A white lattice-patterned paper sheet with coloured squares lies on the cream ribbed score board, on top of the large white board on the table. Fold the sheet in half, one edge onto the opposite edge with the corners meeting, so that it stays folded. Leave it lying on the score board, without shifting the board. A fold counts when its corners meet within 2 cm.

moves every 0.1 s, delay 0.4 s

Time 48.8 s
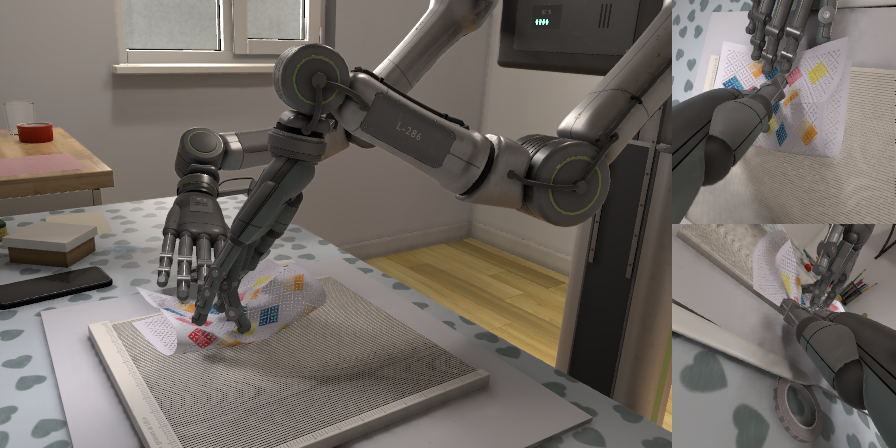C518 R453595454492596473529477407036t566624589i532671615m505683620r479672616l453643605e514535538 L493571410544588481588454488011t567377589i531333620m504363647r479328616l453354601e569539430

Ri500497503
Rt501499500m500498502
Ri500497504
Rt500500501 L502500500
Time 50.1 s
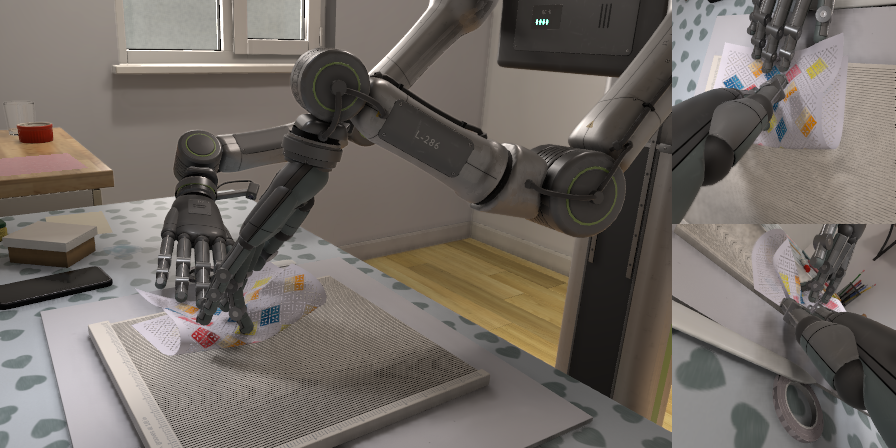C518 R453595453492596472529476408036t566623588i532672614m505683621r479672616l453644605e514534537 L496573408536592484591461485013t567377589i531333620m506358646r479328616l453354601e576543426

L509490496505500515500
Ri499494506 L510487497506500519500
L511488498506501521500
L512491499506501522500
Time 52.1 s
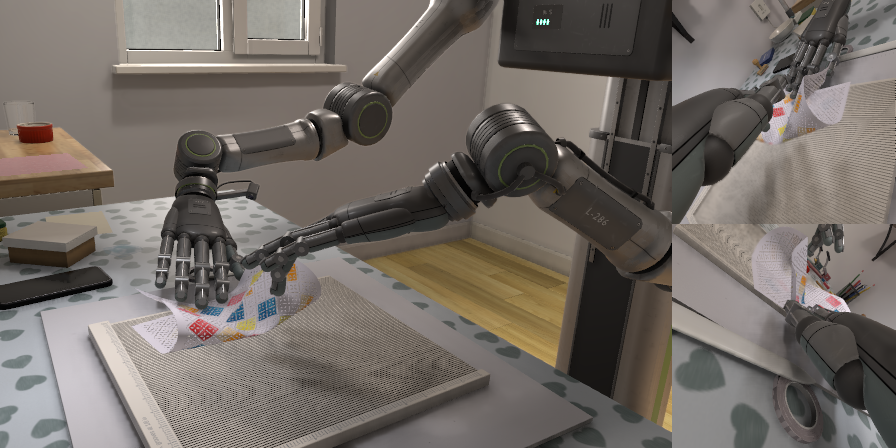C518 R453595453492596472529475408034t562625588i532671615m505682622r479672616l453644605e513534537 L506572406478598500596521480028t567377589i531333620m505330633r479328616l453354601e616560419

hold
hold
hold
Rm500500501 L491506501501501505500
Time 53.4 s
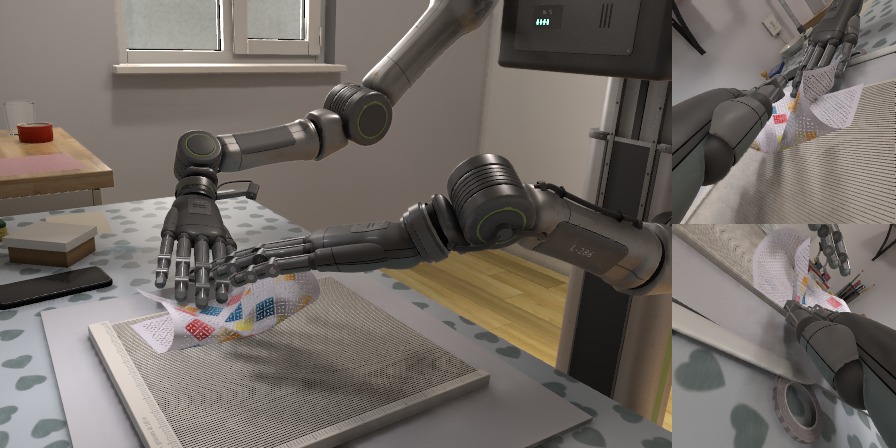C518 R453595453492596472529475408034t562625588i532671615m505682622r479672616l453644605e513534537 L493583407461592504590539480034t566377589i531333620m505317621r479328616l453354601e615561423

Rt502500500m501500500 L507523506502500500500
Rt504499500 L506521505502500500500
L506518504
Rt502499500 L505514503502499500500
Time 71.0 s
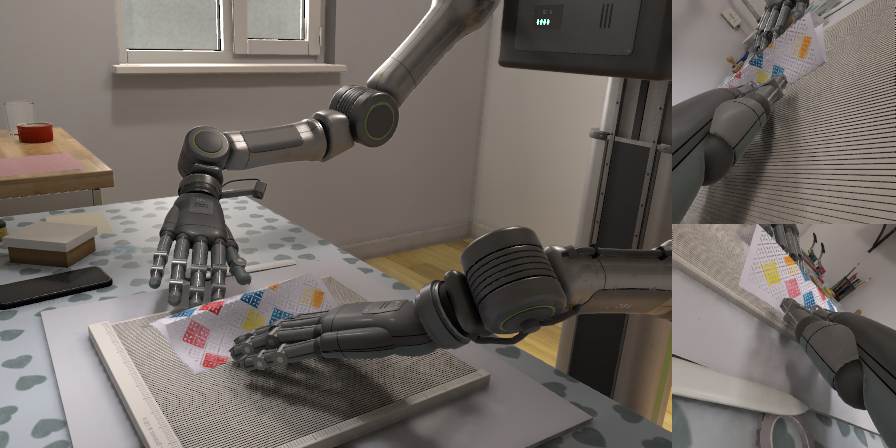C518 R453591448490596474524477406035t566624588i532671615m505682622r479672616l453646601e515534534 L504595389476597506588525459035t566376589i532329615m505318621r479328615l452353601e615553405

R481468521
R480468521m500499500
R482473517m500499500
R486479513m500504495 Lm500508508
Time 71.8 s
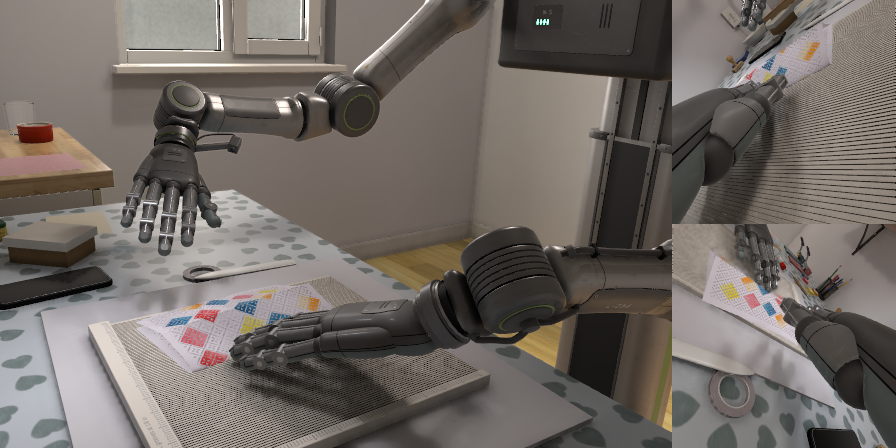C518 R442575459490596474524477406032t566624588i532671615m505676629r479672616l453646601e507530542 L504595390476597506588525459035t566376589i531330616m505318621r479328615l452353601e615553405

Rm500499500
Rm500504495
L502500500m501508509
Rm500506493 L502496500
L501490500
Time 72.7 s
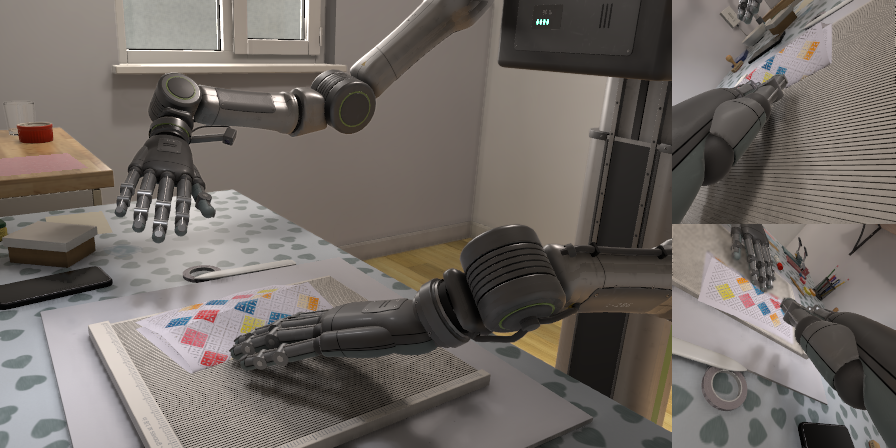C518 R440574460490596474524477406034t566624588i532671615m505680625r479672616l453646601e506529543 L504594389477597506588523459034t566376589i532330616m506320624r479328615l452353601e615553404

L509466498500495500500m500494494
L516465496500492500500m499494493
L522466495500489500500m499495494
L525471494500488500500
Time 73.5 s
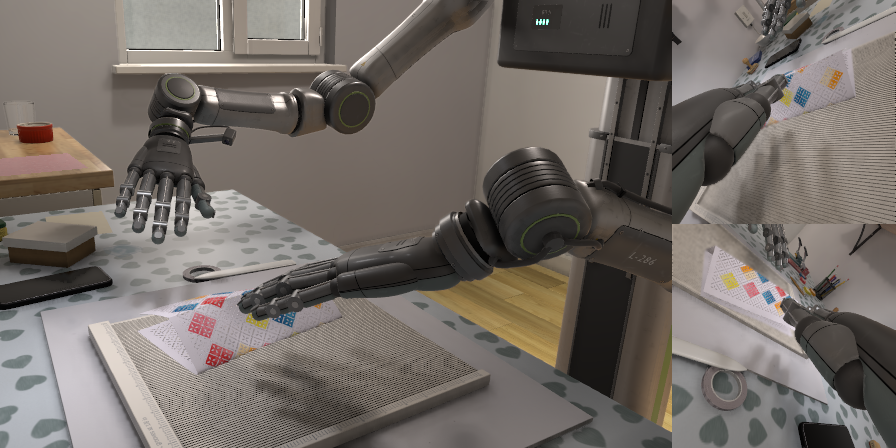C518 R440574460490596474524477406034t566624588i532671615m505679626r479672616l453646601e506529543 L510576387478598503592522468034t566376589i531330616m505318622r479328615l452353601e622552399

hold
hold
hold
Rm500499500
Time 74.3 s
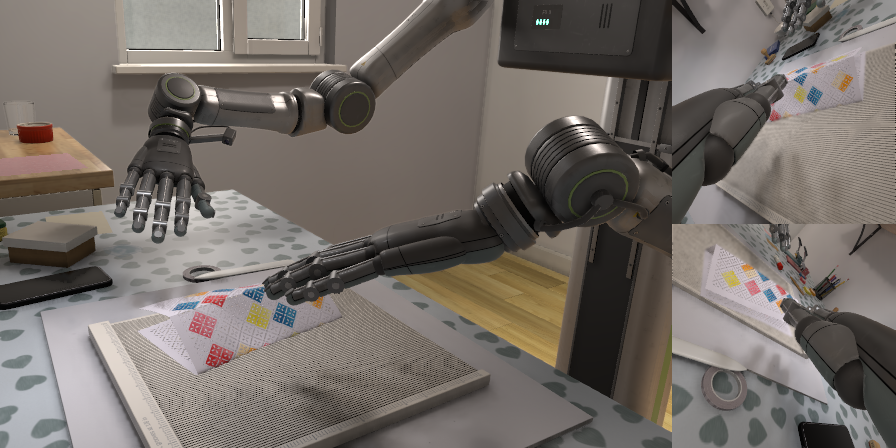C518 R440574460490596474524477406034t566624588i532671615m505679626r479672616l453646601e506529543 L515572385478598501595522476035t566376589i531330616m505318621r479328615l452353601e627552398

L480504502499502500500
L465510502500504500500
Rm500499500 L454515502500506500500
Rm500503495 L454520502500506500500
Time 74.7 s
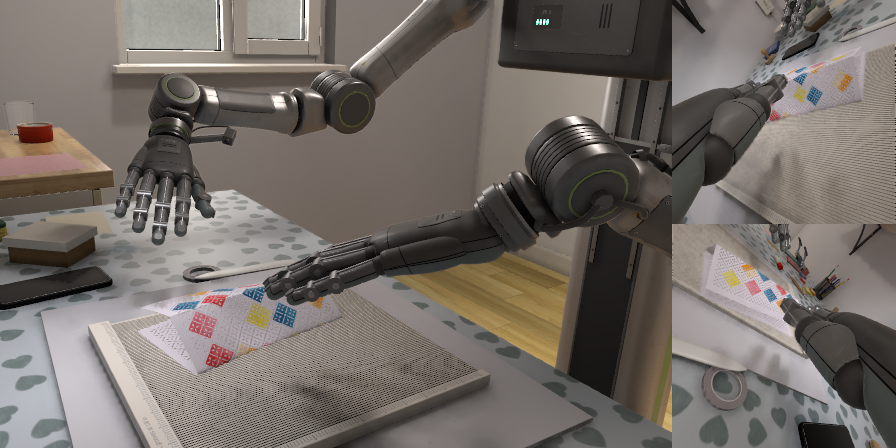C518 R440574460490596474524477406034t566624588i532671615m505679627r479672616l453646601e506529543 L515572385478598501595522476035t566376589i531330616m505318621r479328615l452353601e627552398

L461523501499505500500
L473525500
L486526500
L496526499
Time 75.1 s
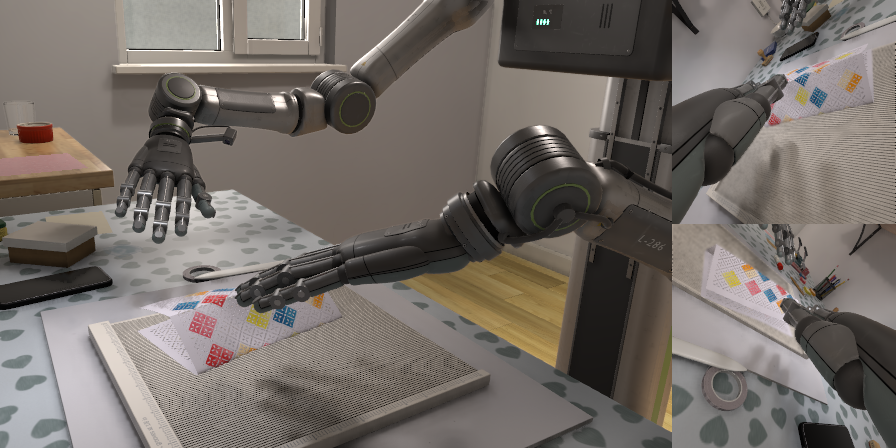C518 R440574460490596474524477406033t566624588i532671615m505677628r479672616l453646601e506529543 L503576386479598503593521472035t566376589i531330616m505318621r479328615l452353601e613550400

L503525497
L505523494500500501500
L506520494
L506517494
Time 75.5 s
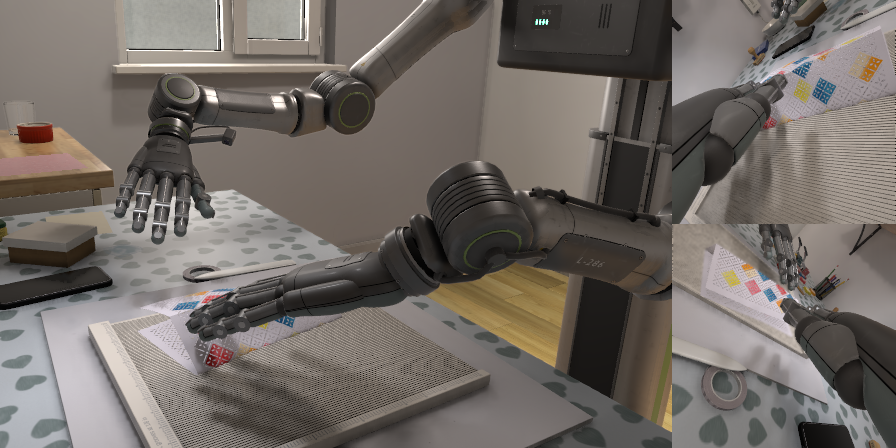C518 R440574460490596474524477406034t566624588i532671615m505679626r479672616l453646601e506529543 L494585385479598503593521468035t566376589i531330616m505318621r479328615l452353601e606550403

L505515495
L503511497
hold
L502505500i500501501
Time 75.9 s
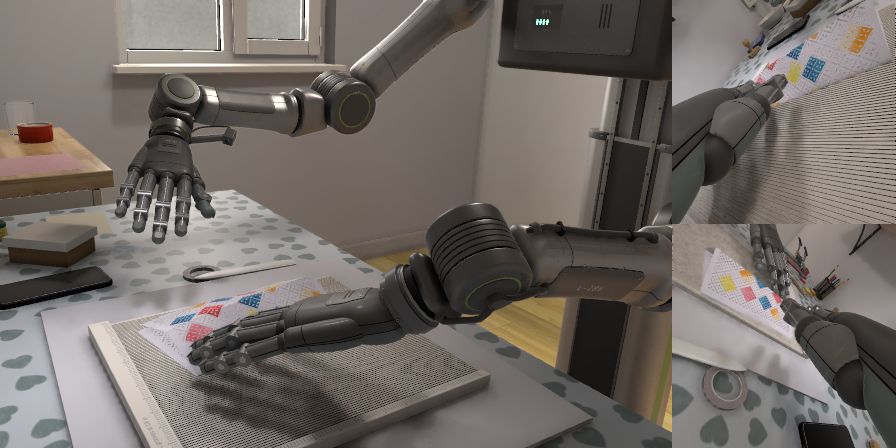C518 R440574460490596474524477406034t566624588i532671615m505679626r479672616l453646601e506529543 L496593384478598503592521468035t566376589i531330616m505318621r479328615l452353601e608550403

Lm500504505
Li500502503r500500501
Lm500505507
L501501500i500503504m499506508
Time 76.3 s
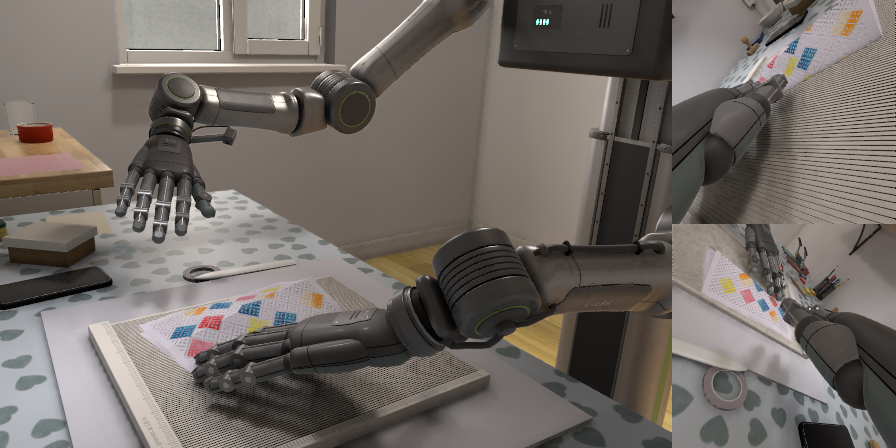C518 R440574460490596474524477406034t566624588i532671615m505679626r479672616l453646601e506529543 L496595383477597503592523468037t566376589i532328613m505315618r479327615l452353601e609550403

L501497500m499507508
L501491500i500504504m499506507
L501484500m499506507
L502477500m499506506
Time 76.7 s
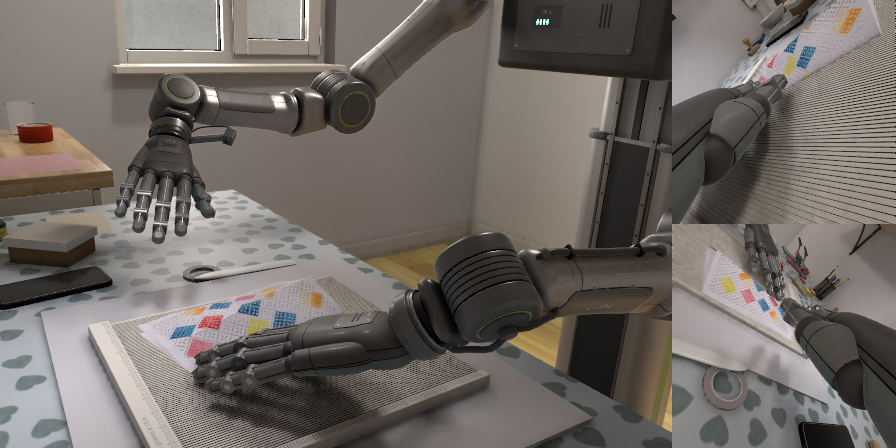C518 R440574460490596474524477406034t566624588i532671615m505679626r479672616l453646601e506529543 L496596383476597503592524468038t566376589i532327613m506314618r479327616l452353601e609551403

L503471500i501500500
L505468499i500498498m500501500
L512466500500499499500m501496496
L520466500500498499500m501495495
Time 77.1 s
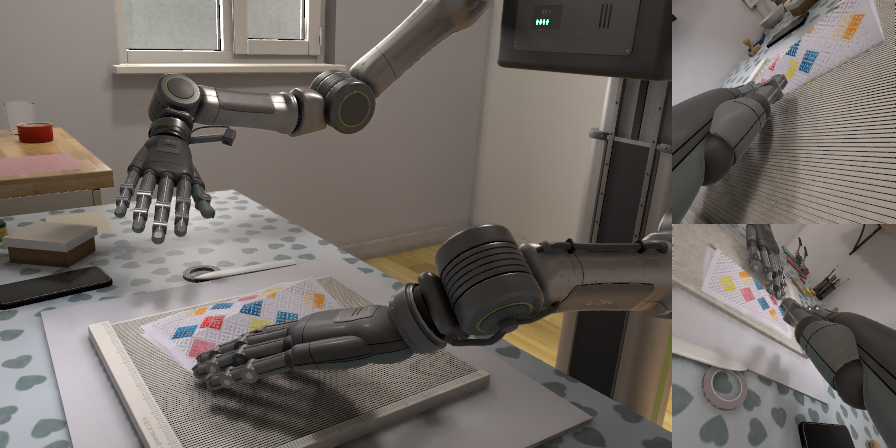C518 R440574460490596474524477406034t566624588i532671615m505679626r479672616l453646601e506529543 L497592382477597503592522468032t566376589i532332618m505321625r479327616l452353601e609550402

L527469502500497500500i500499499
L530474503500496500500
L523483503
L513491503
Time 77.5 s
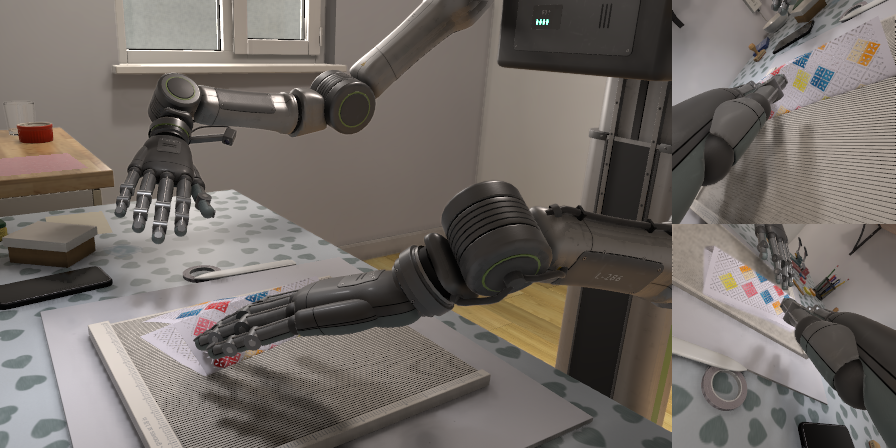C518 R440574460490596474524477406034t566624588i532671615m505679626r479672616l453646601e506529543 L499582382478598502593521469034t566376589i532330616m505320624r479327616l452353601e612549399

hold
hold
hold
hold
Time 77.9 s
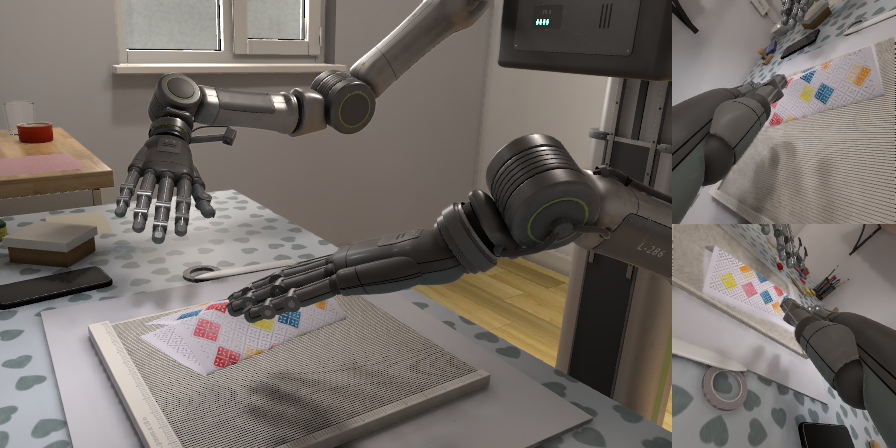C518 R441574460490596474524477406034t566624588i532671615m505679626r479672616l453646601e506529543 L508574383478598501594522472035t566376589i532329615m505318622r479327616l452353601e620550397

hold
hold
L500498500
L500498500500499500500
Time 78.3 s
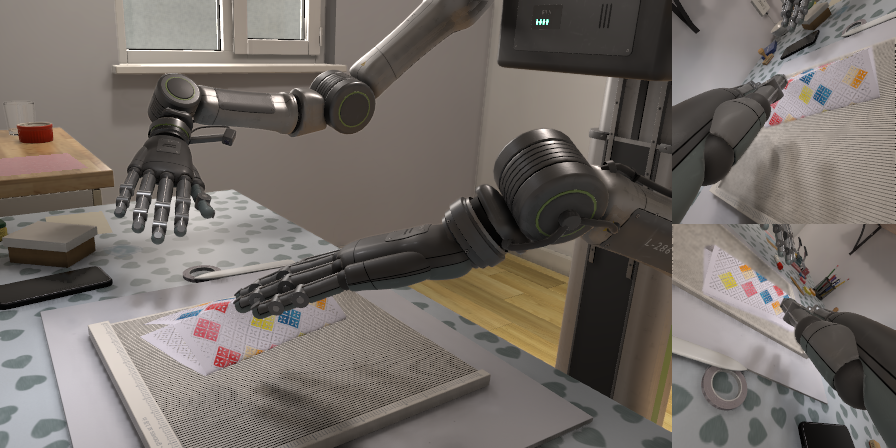C518 R440574460490596474524477406034t566624588i532671615m505679626r479672616l453646601e506529543 L508574383478598502594521472035t566376589i532329615m505318622r479327616l452353601e620550397

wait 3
L507495498
L514490495
L522485490500499501500
L527482488500498501500
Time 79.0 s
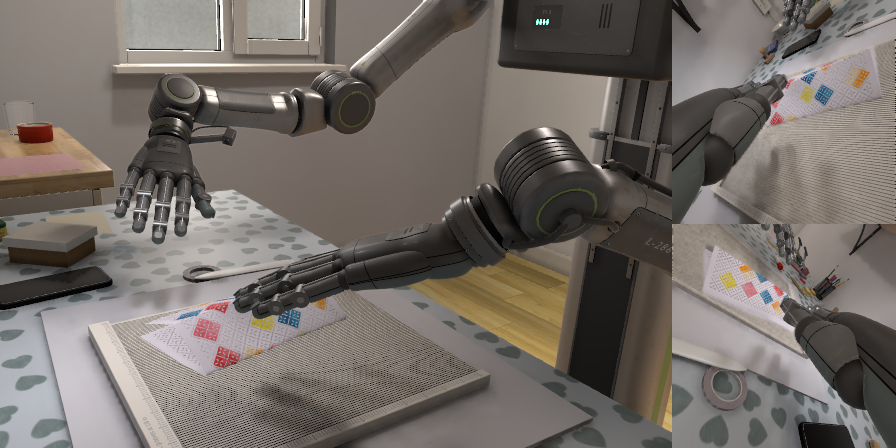C518 R440574460490596474524477406034t566624588i532671615m505679626r479672616l453646601e506529543 L508574382478598502594521473035t566376589i532329615m505318622r479327616l452353601e620550397

L530480486500498501500
L530480486500498501500
L525483489
L519487492
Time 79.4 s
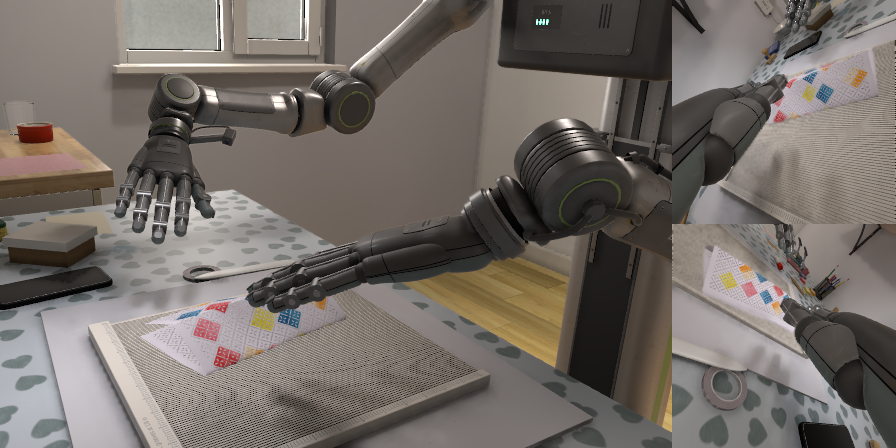C518 R440574460490596474524477406034t566624588i532671615m505679626r479672616l453646601e506529543 L515570379477597501594522474035t566376589i532329615m505318622r479327616l452353601e626548393

L511492496
hold
hold
hold
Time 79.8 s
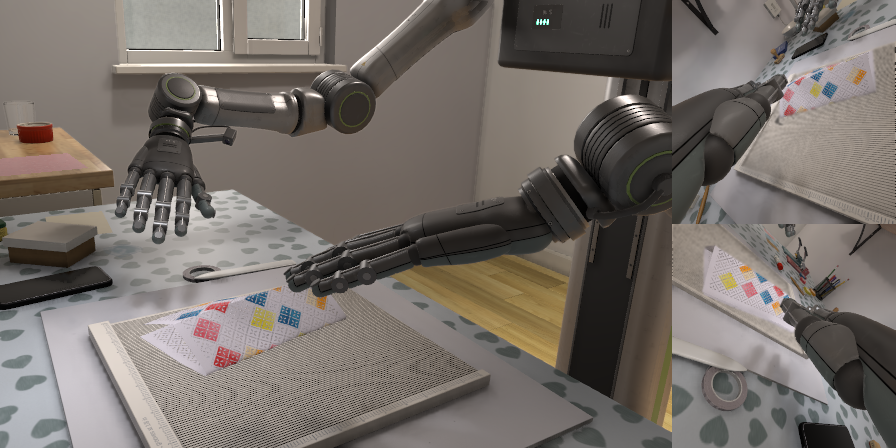C518 R441574460490596474524477406034t566624588i532671615m505679626r479672616l453646601e506529543 L522565375476597501594523476035t566376589i532329615m505318622r479327616l452353601e636545386

hold
hold
hold
hold
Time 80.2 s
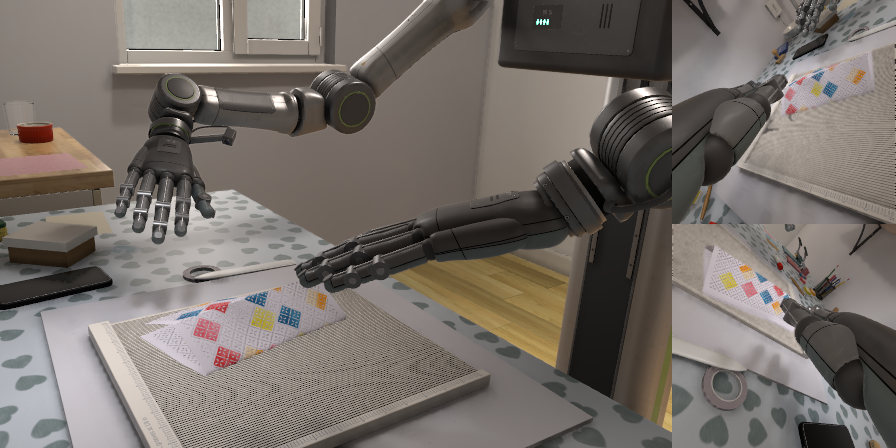C518 R440574460490596474524477406034t566624588i532671615m505679626r479672616l453646601e506529543 L524564375477597501594523476035t566376589i532329615m505318622r479327616l452353601e637544385

hold
hold
hold
hold
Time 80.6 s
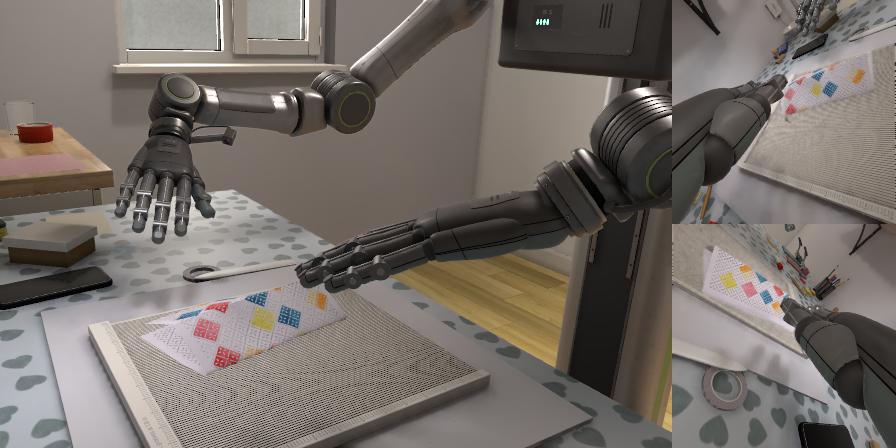C518 R440574460490596474524477406034t566624588i532671615m505679626r479672616l453646601e506529543 L524564375477597501594523476035t566376589i532329615m505318622r479327616l452353601e637544385

hold
hold
hold
hold
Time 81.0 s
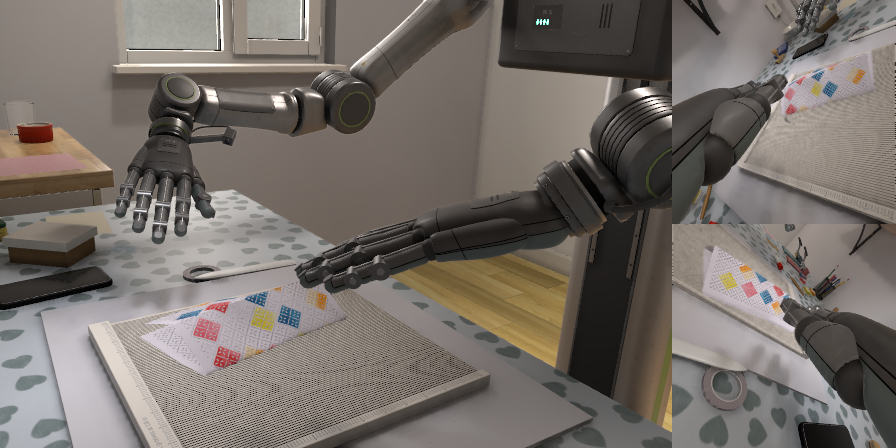C518 R440574460490596474524477406034t566624588i532671615m505679626r479672616l453646601e506529543 L524564375477597501594523476035t566376589i532329615m505318622r479327616l452353601e637544385

done
